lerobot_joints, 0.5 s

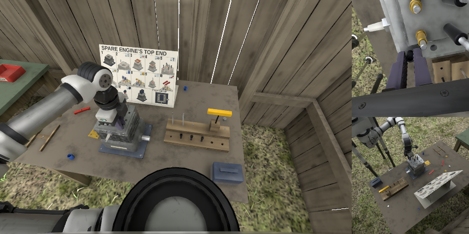R joints -96 97 87 126 82 89 69, 561 208 205, -2 -1 -100, 99 -16 -2, 12. Torso joints 660. Base. Head 0 54. Camera 243 0 692, 59 0 -81, 0 -100 0
{"j1.pos": -96.5, "j2.pos": 97.0, "j3.pos": 87.3, "j4.pos": 126.3, "j5.pos": 81.8, "j6.pos": 88.7, "j7.pos": 69.5, "grip.pos": 11, "t1.pos": 660.3, "forward.pos": 0.0, "left.pos": 0.0, "turn_left.pos": 0.0, "pan.pos": 0.0, "tilt.pos": 54.1}

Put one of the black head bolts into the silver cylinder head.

{"j1.pos": -96.3, "j2.pos": 96.3, "j3.pos": 88.9, "j4.pos": 126.3, "j5.pos": 83.3, "j6.pos": 87.8, "j7.pos": 69.4, "grip.pos": 20, "t1.pos": 660.1, "forward.pos": -0.1, "left.pos": 0.2, "turn_left.pos": 0.0, "pan.pos": 0.0, "tilt.pos": 54.1}
